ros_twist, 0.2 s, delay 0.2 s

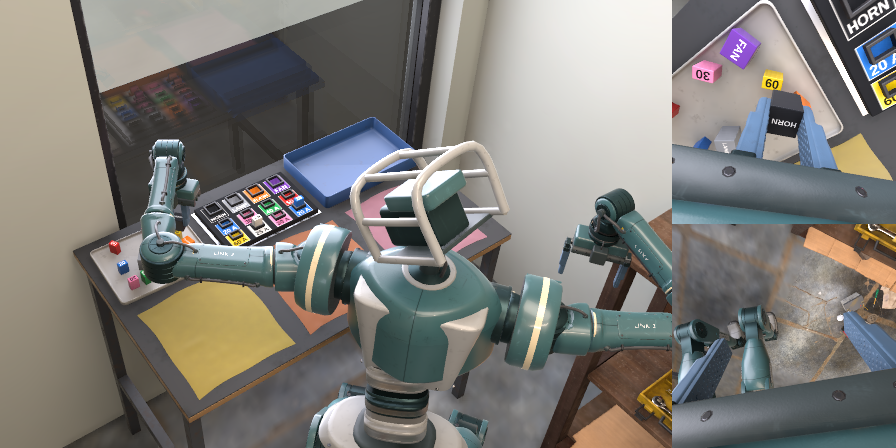R 327 -321 153, 0 0 -100, -1 -100 0, 110. L 244 645 88, 1 0 -100, 10 -99 0, 27. Base. Camera -1021 -112 1493, 69 19 -70, 30 -95 3

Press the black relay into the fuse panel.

right_twist: {linear: {x: 0.000, y: 0.000, z: 0.000}, angular: {x: 0.00, y: 0.00, z: 0.00}}
right_gripper: {position: 0.110}
left_twist: {linear: {x: 0.075, y: -0.018, z: 0.004}, angular: {x: 0.00, y: 0.00, z: 0.52}}
left_gripper: {position: 0.000}
cmd_vel: {linear: {x: 0.000, y: 0.000}, angular: {z: 0.00}}
